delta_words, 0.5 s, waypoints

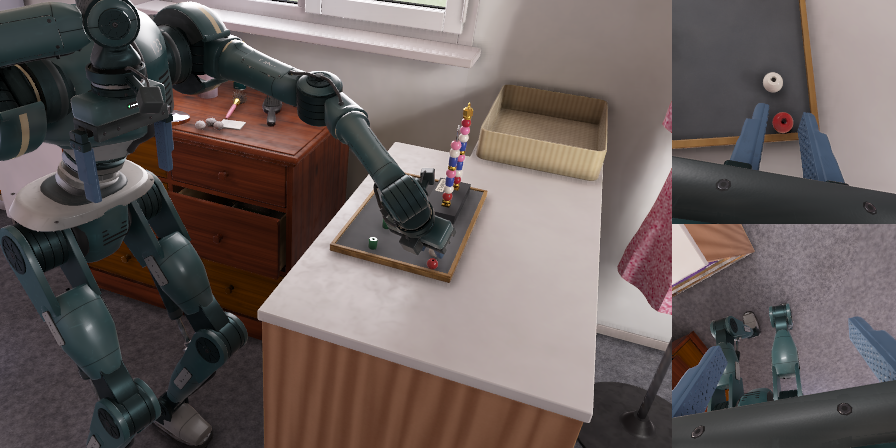R -259 384 734, 0 100 0, -57 0 -82, 110. L 213 624 954, 38 77 51, 80 0 -60, 28. Base. Camera 685, 3 52 85, 100 -5 0

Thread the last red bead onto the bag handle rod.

R right 0 L right 9 down 34 away 5 tipaway 0 B500500500
